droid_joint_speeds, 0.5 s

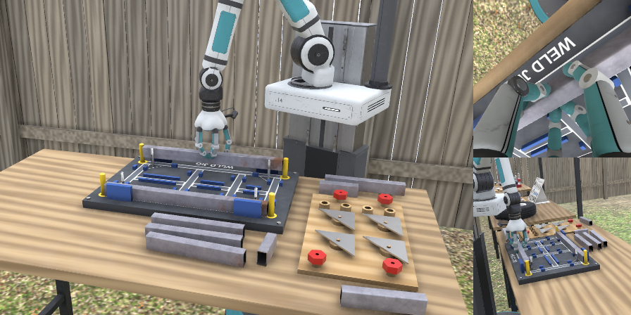R joints 44 25 140 2 15 -67, 297 -225 59, 0 1 -100, 93 37 1, 21, tips 0 -17 145, 40 -19 154, 9 18 146, -7 18 146, -39 -17 156. Torso joints 796. Base. Camera 1429 698 597, -76 -55 -35, -59 81 2

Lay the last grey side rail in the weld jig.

[0.00, 0.08, -0.02, 0.01, -0.07, -0.01, 0.96, 0.000, 0.000, 0.000, 0.000, 0.000, 0.000, 0.000, 0.000, 0.000, 0.000, 0.000, 0.000, 0.000, 0.000, 0.000, 0.000, 0.000, 0.000, 0.000]
